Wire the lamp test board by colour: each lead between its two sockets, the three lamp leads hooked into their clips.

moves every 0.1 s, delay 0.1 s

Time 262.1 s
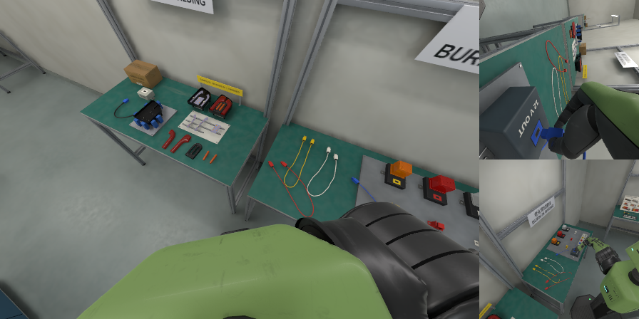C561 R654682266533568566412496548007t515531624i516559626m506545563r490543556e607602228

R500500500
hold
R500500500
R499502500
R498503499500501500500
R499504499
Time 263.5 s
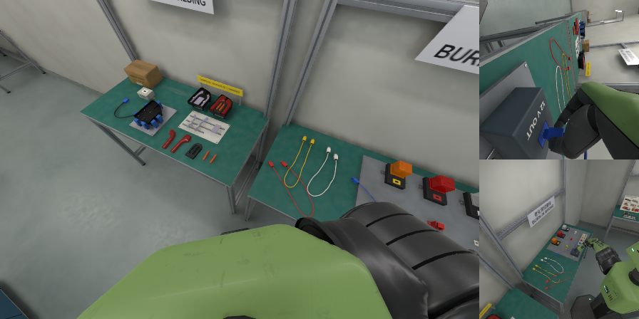C561 R654684266535568565413498550006t515531624i516559625m506545563r490543556e607603228

Rt503516495i503484494
R501502500500501499500t504524491i504476490
R502505500499502499500t505526489i505474488
R502505500t504526489i504473487
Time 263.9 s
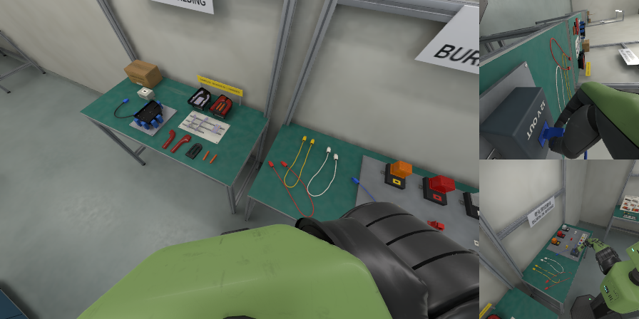C561 R654684266536567565413498550005t515533624i518560626m506545563r490543556e607604228

R502504500499501499500t505525490i503472487
hold
hold
hold
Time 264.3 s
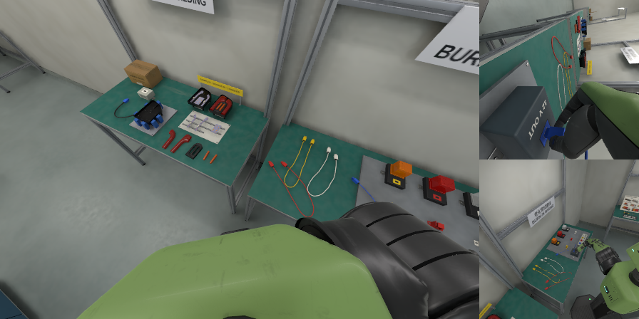C561 R655685266537568564414499551004t514533624i516560625m506545563r490543556e607604228

hold
R502505499499501499500
R503507498498502499500
hold
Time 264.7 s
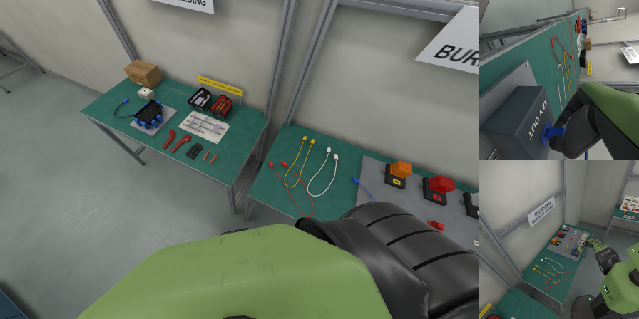C561 R655685266537568564414500551004t514533623i516560625m506545563r490543556e607604228

hold
hold
R502503499500500500500t505519493i504479492
R501502499t502507498i501492498
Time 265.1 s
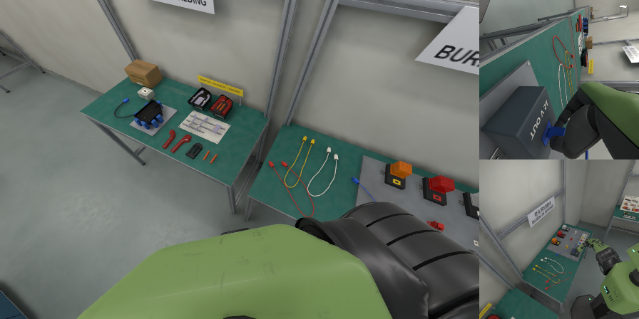C561 R655685266538568563414500552004t514533623i516560625m506545563r490543556e607604228

R501501500500499501500t500499500i500501500
R500498500500499501500t500498500i499502500
R502489502502497503500t500496500i499502499
R503480502503496504500i499502500
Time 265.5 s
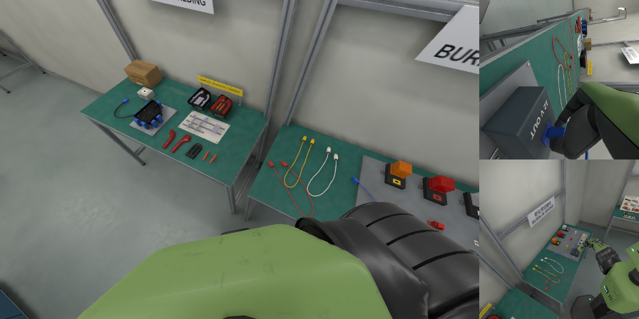C561 R654685266536568564413498550008t514531624i516563626m506545563r490543556e606603228

R502483502i499502500
Ri500501500
Rt501500501i500501500m500498503r500498504
Rm500499503r500497506
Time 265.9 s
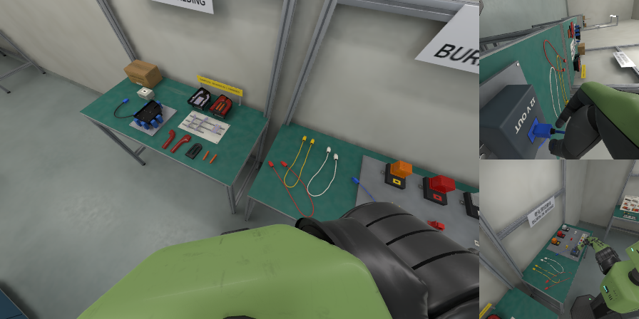C561 R655680266532568567412495547011t514529623i515564626m506545563r490543556e608602229

R500500500t501502501i500495500m500499511r500497510
Rt501505500i501494500
Rt501505500i501493500
Rt501505500
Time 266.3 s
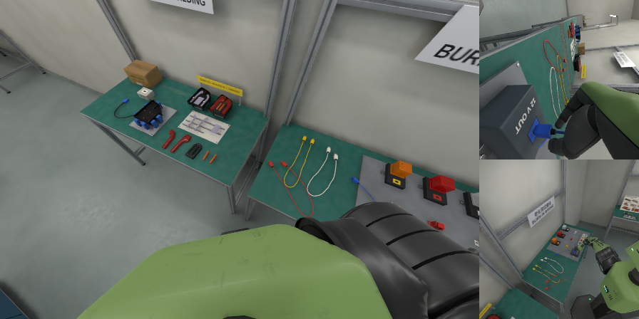C561 R655680266532567567412494547005t515532624i516560626m506544573r490540565e608602229

Rt500504500i500497500
R500500500t500506498i501492497m500500499r500501499
R500502500t500502500i500499500m499500500r500501500
R500505500499501499500i500501500
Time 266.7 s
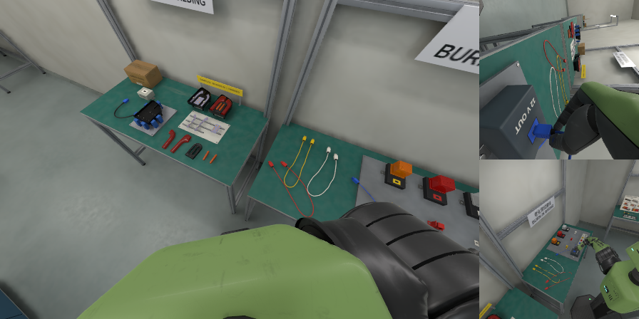C561 R655680266532567567412495547000t515537624i516555625m506544574r490540566e608602229

R501507499499502498500i500501500r500500501
R501508499498503497500t501505499i501494498m500500499r500500499
R501510500498503498500t502507498i502490497m501500497r500500497
R501509500t502505498i502491497
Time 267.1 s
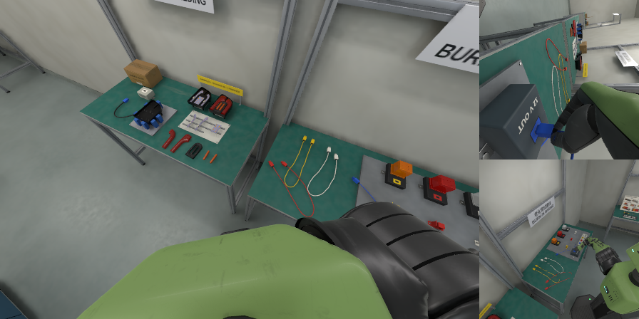C561 R656681267535567565413497549000t514540624i516556625m506544574r490541566e608603229

R502509499t502503499i501493498m500500497r500500497
Rt502501500i501495499m500500497r500500497
Rt501500500i500496499m500500497
Ri500497499m500500497r500501498
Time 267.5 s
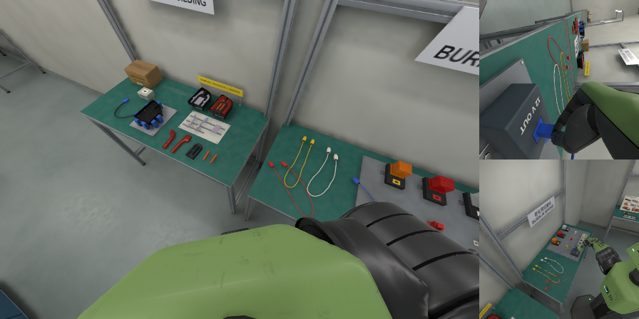C561 R656682267535567565413498550000t514540623i516555625m506544570r490541562e608603229

Rt501500500m500500499
R501503499500500501500t501496501i500501500m500499501r500500501
R500500499500499502500t501489501i499509500m500500502r500499504
R497494494502497503500t501485501i499514500m500501503r500499505
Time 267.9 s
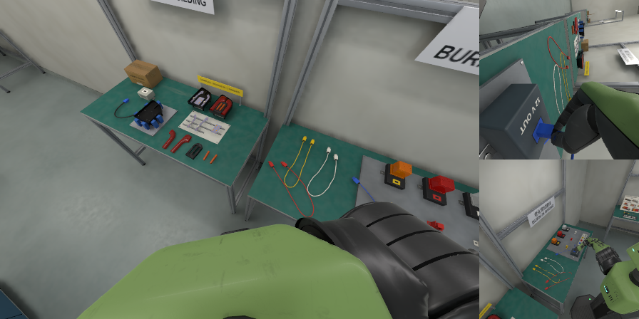C561 R655682267535567565413497549000t514536624i516556625m506544569r490541562e607603229

R494487488503495504500t501486500i499515500m500501503r500499504
R491479480506495505500t500492500
R488472475508495506500t500497500i499503500m500500502r500500501
R487465474508492508500
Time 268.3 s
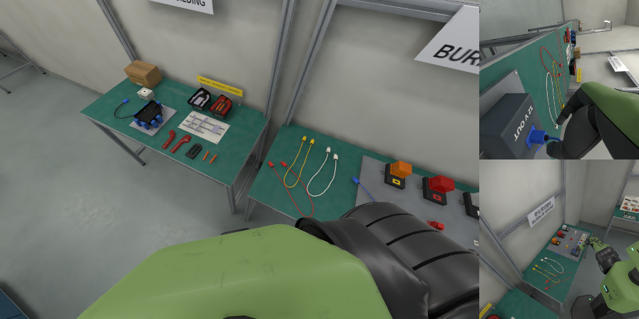C561 R652674260526564572411487543020t515523624i515571625m506545572r490540566e606604229

R488461478506490509500i500499500m500499501
R493472486503492506500m500499501
hold
R498498500
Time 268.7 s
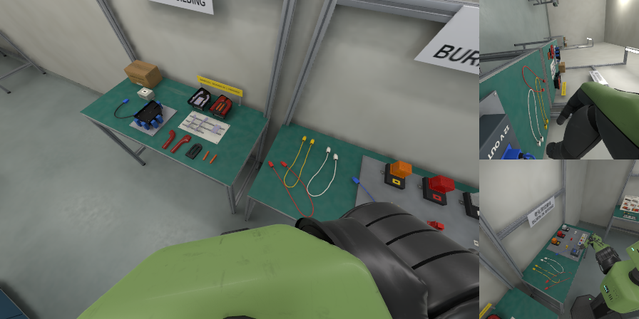C561 R648664254513562577408478533019t515523624i515570625m506544574r490540566e607602229

hold
R500499501500500501500
R502496504496501506500
R505491508493502511500
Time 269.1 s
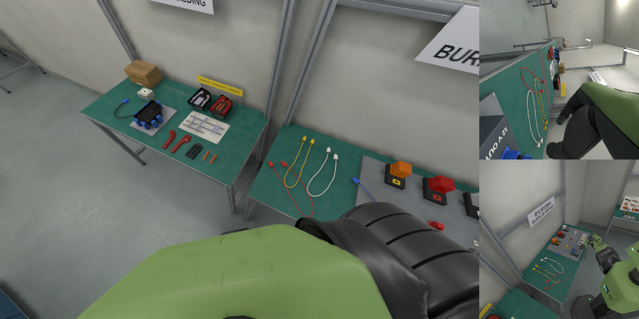C561 R648663254511564576409476534019t515523624i515570625m506544574r490540566e608602229

R506488510491503514500
R506487511490504515500
R506488513490505515500
R507488516491506514500
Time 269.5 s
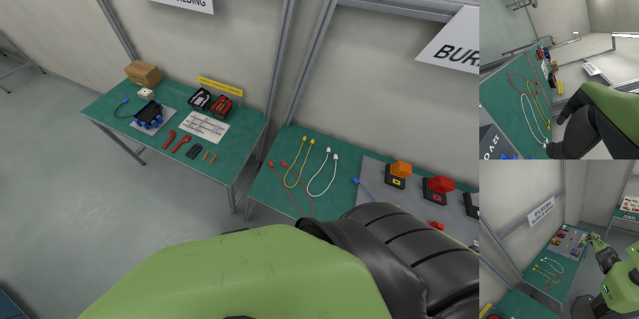C561 R650659258501575566417464543019t515523624i515570625m506544574r490540566e611597231

R507489522492507514500
R507490529492507514500
R507491535492508514500
R507492538492508513500
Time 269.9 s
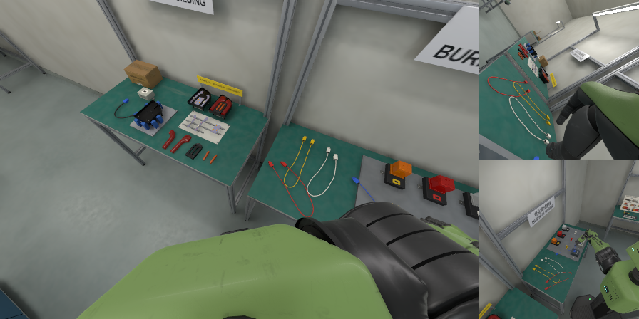C561 R653655269492582557431455556019t515523624i515570625m506544574r490540566e613594237

R507492540492509513500
R506491541492509513500
R506490542493510513500
R506490542493510512500
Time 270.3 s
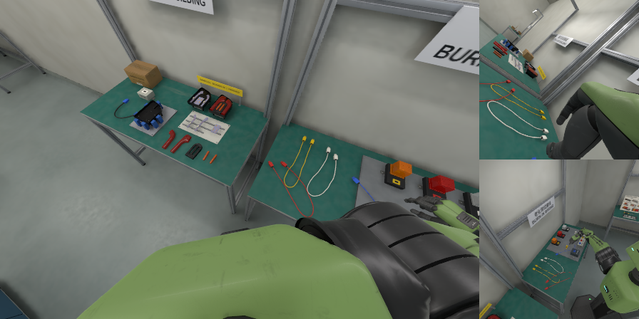C561 R655651285484586549448451570019t515523624i515570625m506544574r490540566e616590243

R505490542493511512500
R504488542493511512500
R503488541493511513500
R502488538493510511500
